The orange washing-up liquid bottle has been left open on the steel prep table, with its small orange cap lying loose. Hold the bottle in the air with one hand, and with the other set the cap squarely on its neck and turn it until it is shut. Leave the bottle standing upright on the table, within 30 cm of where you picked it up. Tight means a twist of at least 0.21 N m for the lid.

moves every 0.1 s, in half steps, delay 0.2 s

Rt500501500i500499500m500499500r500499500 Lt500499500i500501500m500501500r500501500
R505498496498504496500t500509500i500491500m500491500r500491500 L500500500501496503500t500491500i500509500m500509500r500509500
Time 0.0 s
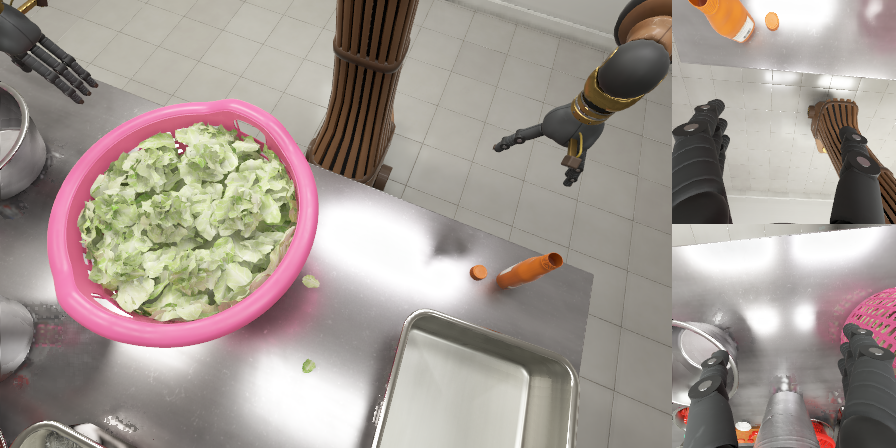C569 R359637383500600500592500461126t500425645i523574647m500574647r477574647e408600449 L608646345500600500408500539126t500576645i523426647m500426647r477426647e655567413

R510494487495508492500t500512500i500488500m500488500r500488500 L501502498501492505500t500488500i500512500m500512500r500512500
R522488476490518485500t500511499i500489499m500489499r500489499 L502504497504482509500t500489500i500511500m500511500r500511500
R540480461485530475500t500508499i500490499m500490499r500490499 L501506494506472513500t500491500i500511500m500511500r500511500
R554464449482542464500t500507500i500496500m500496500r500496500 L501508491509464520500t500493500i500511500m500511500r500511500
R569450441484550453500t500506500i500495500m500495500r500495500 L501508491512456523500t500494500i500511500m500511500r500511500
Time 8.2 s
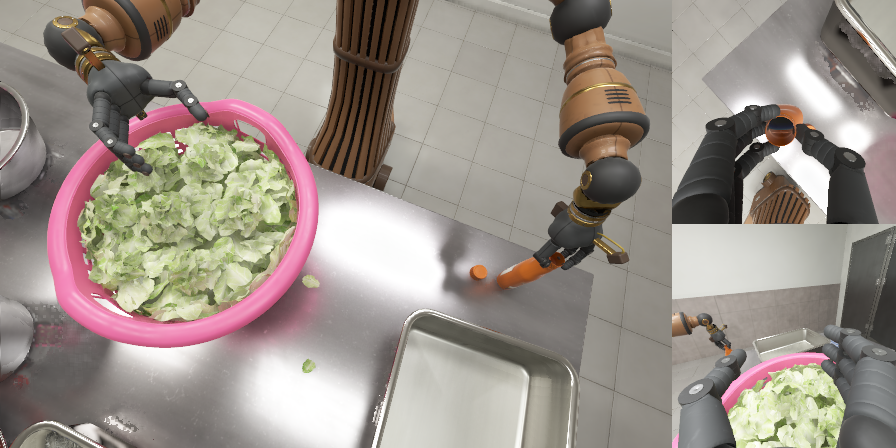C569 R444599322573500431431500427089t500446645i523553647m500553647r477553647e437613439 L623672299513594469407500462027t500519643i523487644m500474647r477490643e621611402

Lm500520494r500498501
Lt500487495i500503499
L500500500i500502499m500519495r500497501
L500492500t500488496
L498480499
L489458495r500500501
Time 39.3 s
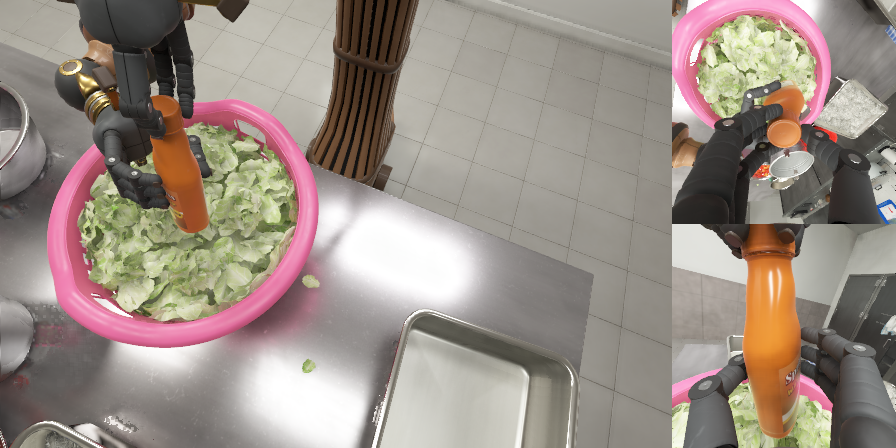C569 R449600305571496430433469433048t500460646i523527646m500526645r477525646e439599425 L455574312485596476507477403033t500526644i523490647m500475645r477495645e515555385

Rt500478498i500524501m500525501r500525501
R500502504t500477499i500524501m500524501r500525501
R495500509t500488500m500516500
R485500517t500498500 L503494502499500502500
R472500530 L511492497
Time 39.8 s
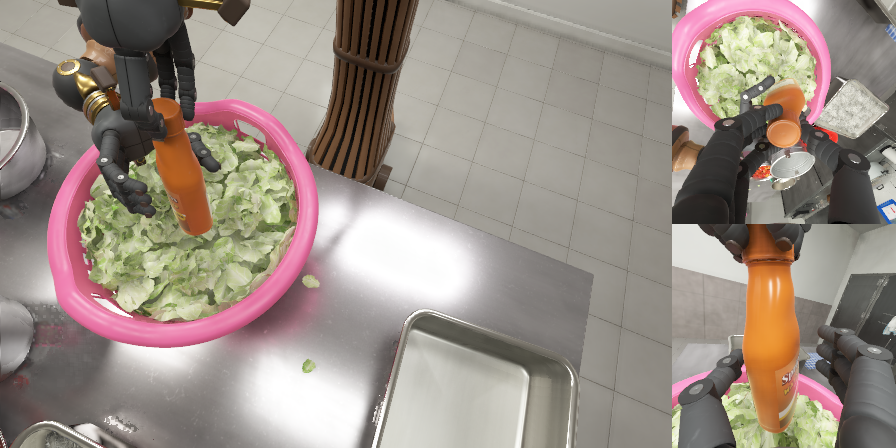C569 R449600305572496430433469433090t500442645i523550647m500550647r477550647e439599425 L455574312485596476506477403033t500526644i523489647m500475646r477494646e515555385

R461500542 L522492490500498500500
R454502549 L539490479501496498500
R455500547m500501500 L558488470501494498500
R463500538 L580484460501492498500
R472500530 L598486450503490499500
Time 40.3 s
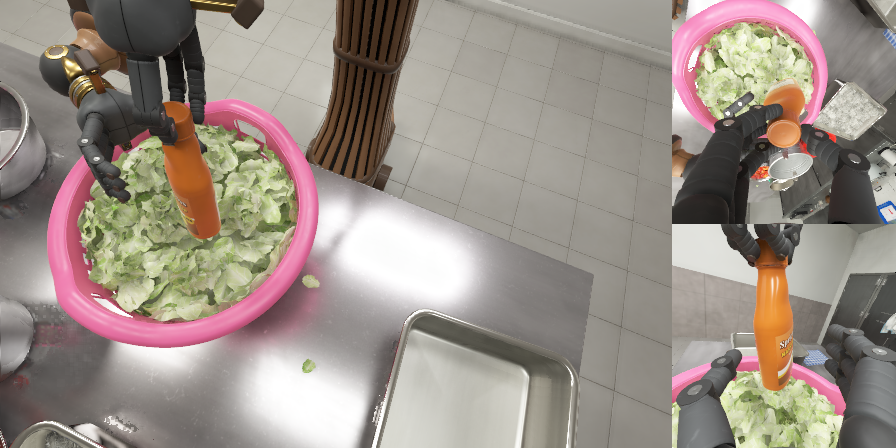C569 R441601313572497430433469433099t500441645i523557647m500557647r477557647e435605432 L460573309485596477508478403033t500526644i523489647m500475646r477494646e517556383

R483500520 L611490444504488498500
R491500511 L619494443504488498500
L622500445504488498500
L622506450504488498500
L621516454504488498500
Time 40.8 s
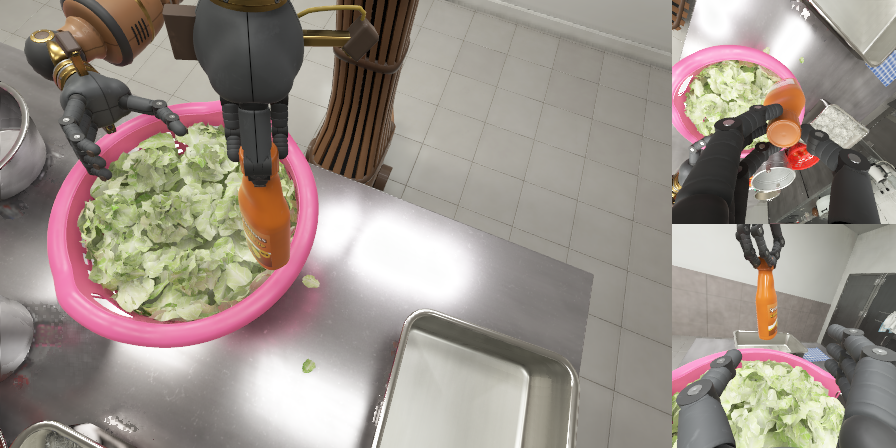C569 R434601320572497430433469432099t500440645i523557647m500558647r477557647e431609437 L487571296489597479517481403033t500526644i523490647m500475646r477494646e530556374

L622522457504490498500
L622532464505488499500
L620542472505488499500
L616554479504488498500
L613562484504488498500
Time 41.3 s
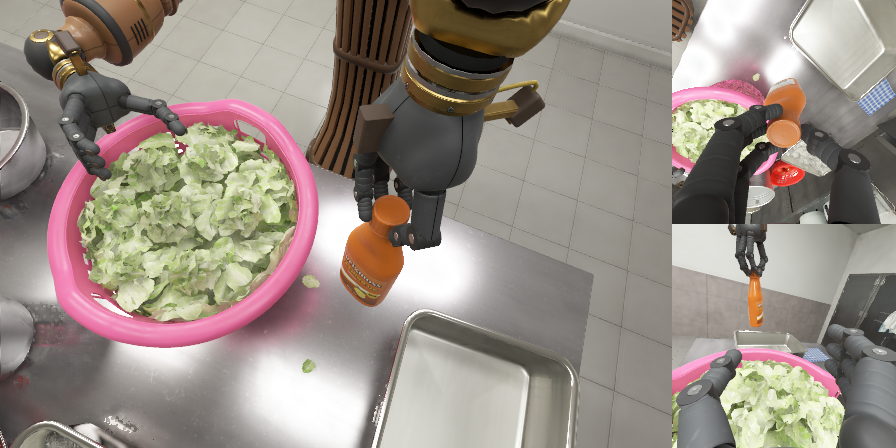C569 R433601320572496431433469432099t500440645i523557647m500558647r477557647e431609437 L520577283493598483527485405033t500526644i523490647m500475646r477494646e548559366

L609572494504488498500i500518491m500516494r500503499
L606576499504488498500
L605578505505488499500
L605578508505488499500
L602580513504488498500
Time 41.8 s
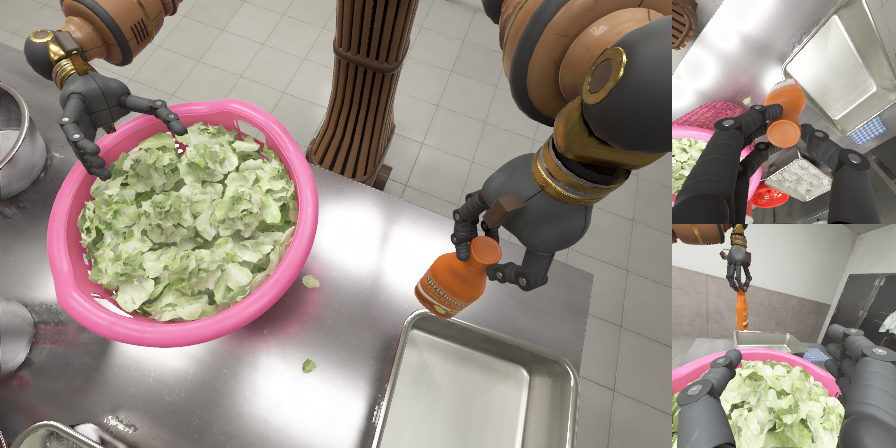C569 R433601320572496431433469432099t500440645i523557647m500558647r477557647e431609437 L548594279496599486536488407033t500526644i523490647m500475646r477494646e566574364

L600582516504488498500
L598582520505490499500
L598582524505488499500
L596582530504488500500
L593584535504488500500
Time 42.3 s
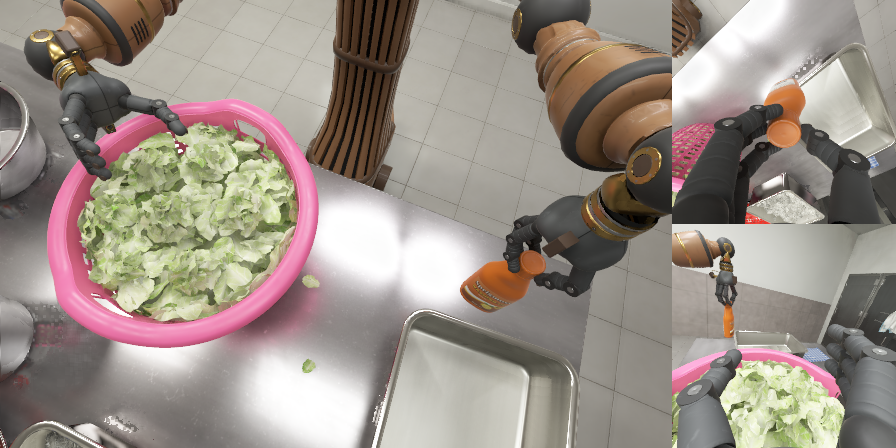C569 R434601320572496431433469432099t500440645i523557647m500558647r477557647e431609437 L579619282499600492547493412033t500526644i523490647m500475645r477494646e585588369

L592584537504488500500
L588586540504488500500
L584586539504488498500
L577582535504490498500
L562574528504492500500
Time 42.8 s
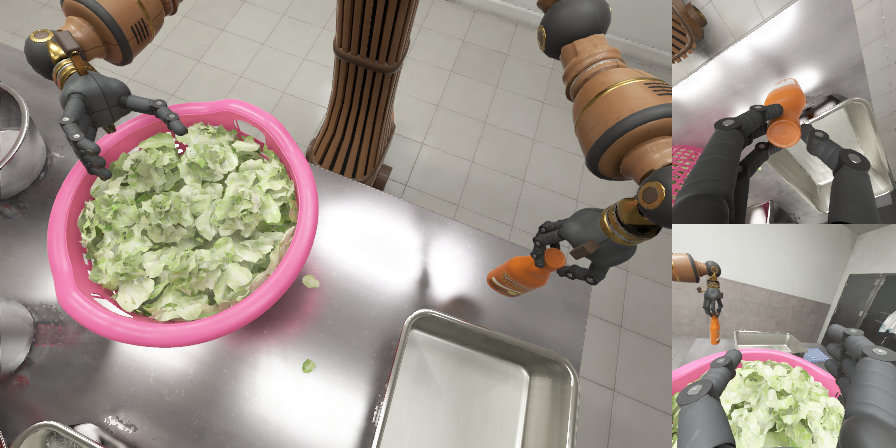C569 R434601320572496431433469432099t500440645i523557647m500558647r477557647e431609437 L604644291500600496557497418033t500526644i523490647m500475645r477494646e603598379

L549564523502492501500
L535554516502492501500
L523542512
L512528507501498498500
L504518505501498498500
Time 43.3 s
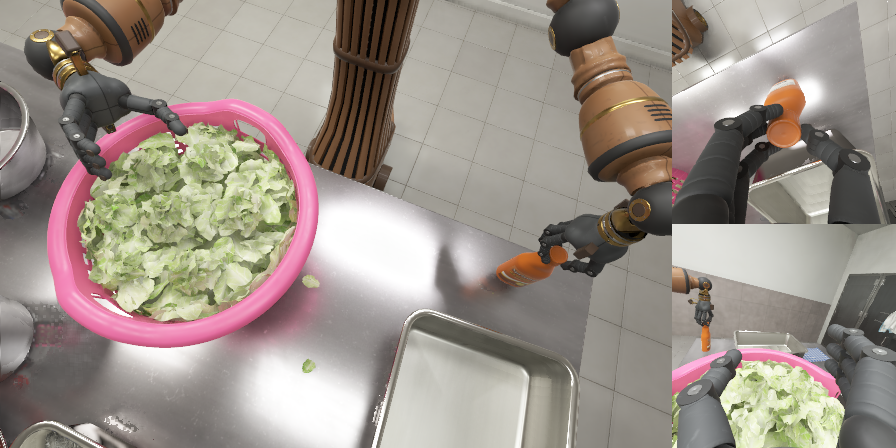C569 R434601320572496431433469432099t500440645i523557647m500558647r477557647e431609437 L620664298500600500563500423033t500526644i523490647m500475645r477494646e610601384

L499508502
L499506502
L500504500
L500504500
hold
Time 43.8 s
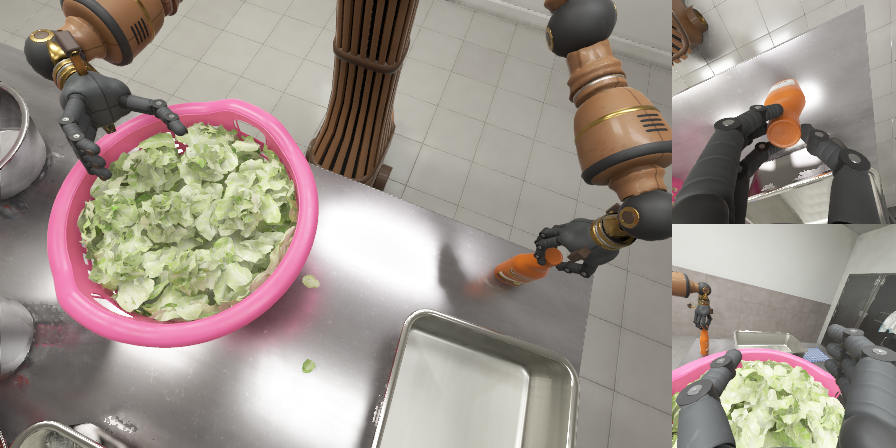C569 R434601320572496431433469432099t500440645i523557647m500558647r477557647e431609437 L622670299500600500565500424033t500526644i523490647m500475645r477494646e609601384

L499498502
hold
hold
Lt500485495i500512495m500510497r500501500
Lt500496499i500503499m500503499
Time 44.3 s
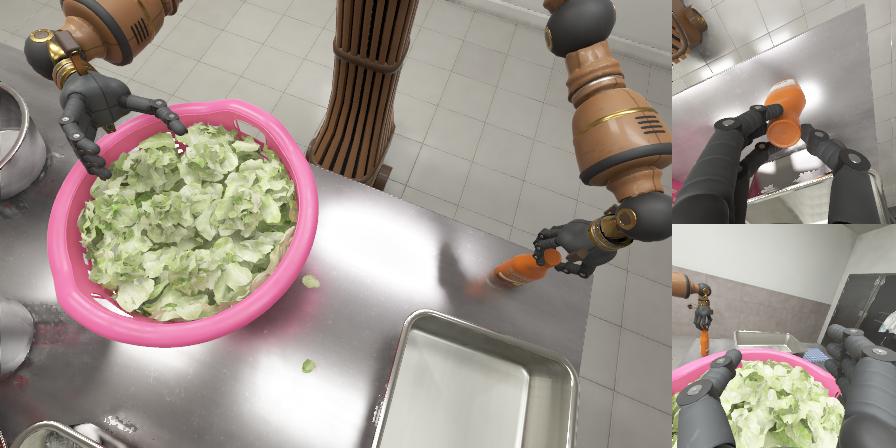C569 R434601320572496431433469432099t500440645i523557647m500558647r477557647e431609437 L622671299500600500565500424033t500526644i523490647m500475645r477494646e608601383

Lt500501500i500499500m500499500r500499500
Lt500502500i500498500m500498500r500497500
Lt500503500i500497500m500497500r500495500
Lt500505500i500494499m500495500r500491500
Lt500510501i500480499m500487501r500475501
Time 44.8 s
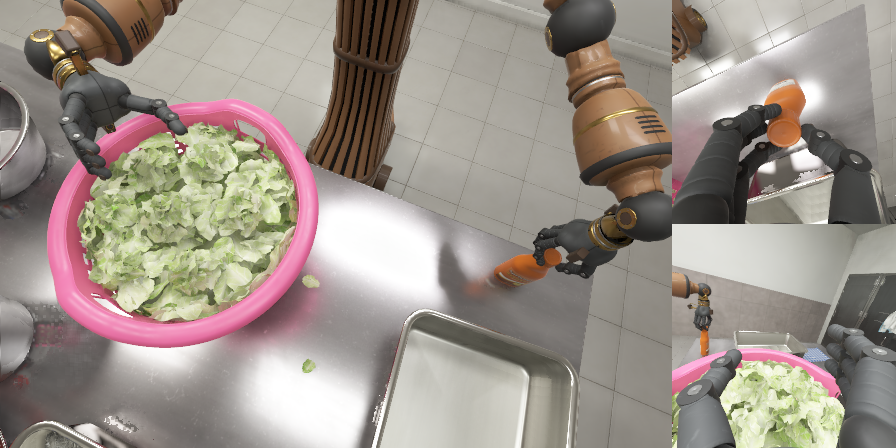C569 R434601320572496431433469432099t500440645i523557647m500558647r477557647e431609437 L622671299500600500565500424037t500528645i523488647m500473645r477493646e608601383

Lt500507500i500479498m500486500r500473500
Lt500503500i500479498m500488500r500473500
Lt500499500i500485498m500495500r500478499
Li500498500m500503500r500496500
Li500505501m500508500r500505501
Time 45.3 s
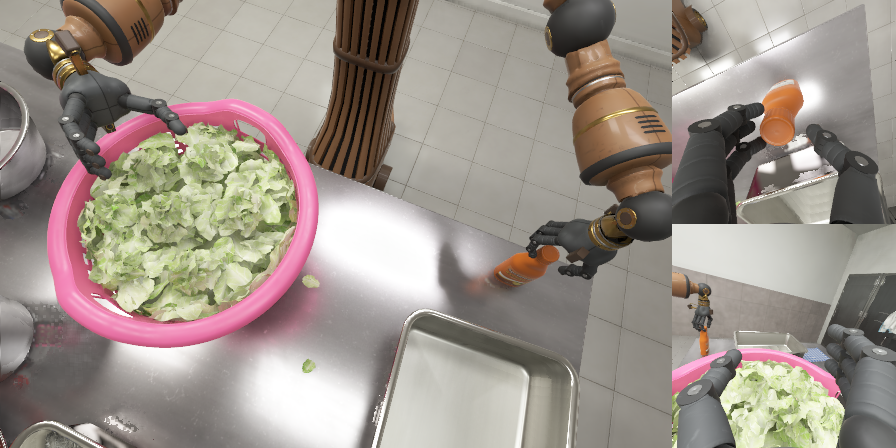C569 R434601320572496431433469432099t500440645i523557647m500558647r477557647e431609437 L622671299500600500565500424060t500536645i523467646m500458646r477468646e608601383

Lm500510500
Lm500508501r500505501
Li500502501
L500494500t500510500i500491500m500492500r500491500
L500488500t500516500i500485500m500486500r500485500
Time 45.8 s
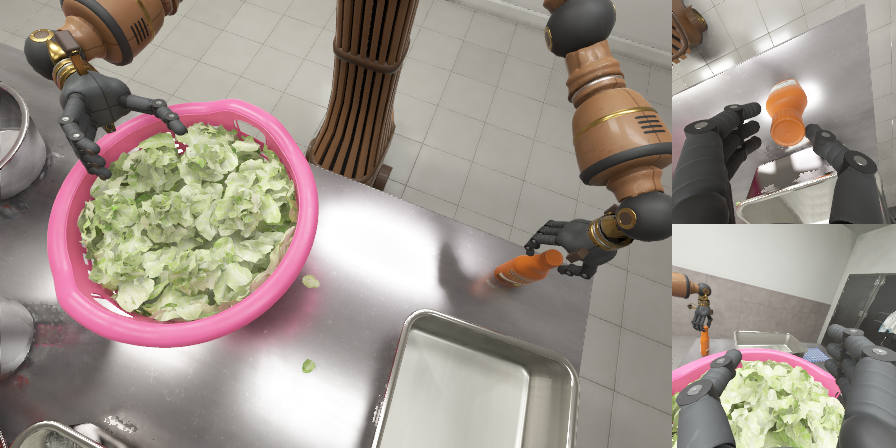C569 R434601320572496431433469432099t500440645i523557647m500558647r477557647e431609437 L622671299500600500565500424051t500534645i523466646m500465646r477466646e608601383

L499474502i500487500
L496458502
R501498503 L481448507
L460448516
L439456524
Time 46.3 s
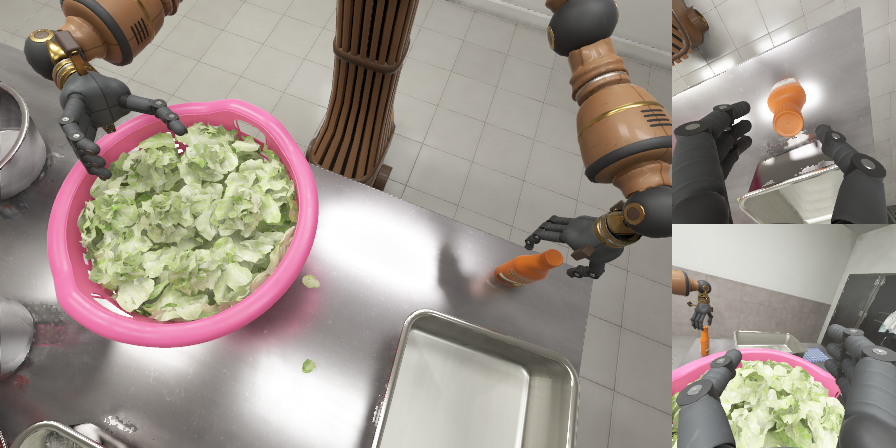C569 R434601320572496431433469432099t500440645i523557647m500558647r477557647e431609437 L621665299500600500564500424077t500548645i523453647m500453647r477453647e610601384

L423466526
L421476527
L429480525
L444484520
L464490513
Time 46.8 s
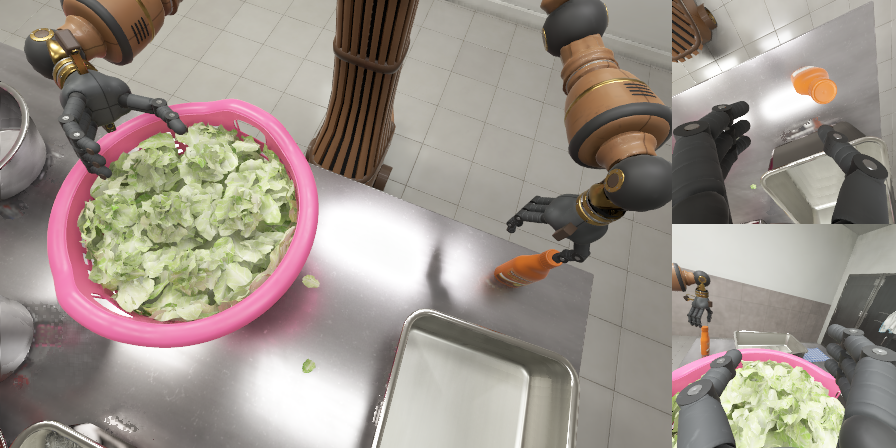C569 R434601320572496431433469432099t500440645i523557647m500558647r477557647e431609437 L605655305501600500565499424079t500550645i523453647m500453647r477452647e611608390

L481494507
hold
hold
hold
hold
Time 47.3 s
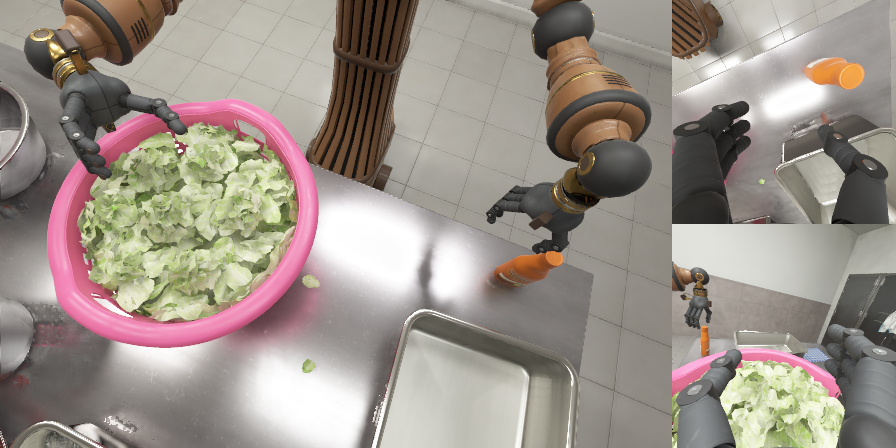C569 R434601320572496431433469432099t500440645i523557647m500558647r477557647e431609437 L596652308501600500565500424079t500550645i523453647m500453647r477452647e609610391

hold
L498500499
hold
hold
hold
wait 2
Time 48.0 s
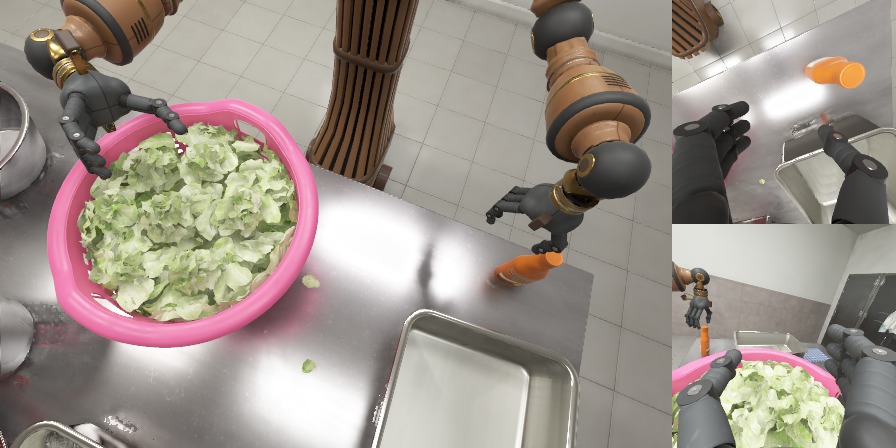C569 R434601320572496431433469432099t500440645i523557647m500558647r477557647e431609437 L595652308500600500565500424079t500550645i523453647m500453647r477452647e608610391

hold
hold
hold
hold
hold
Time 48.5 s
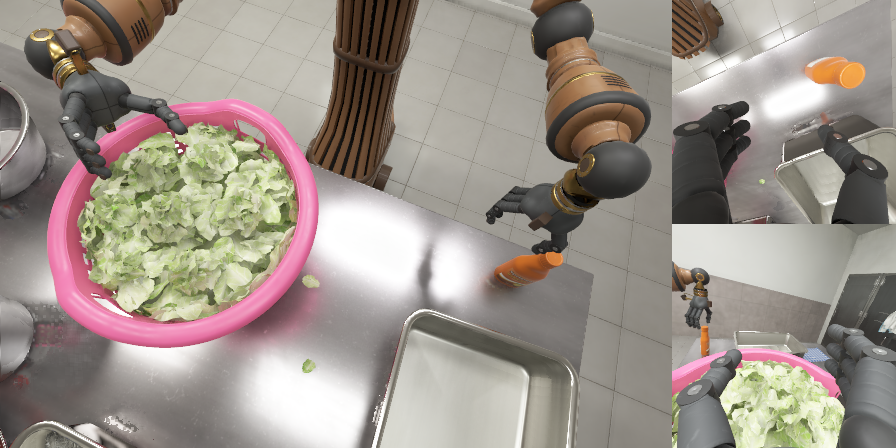C569 R434601320572496431433469432099t500440645i523557647m500558647r477557647e431609437 L595652308500600500565500424079t500550645i523453647m500453647r477452647e609610391

done
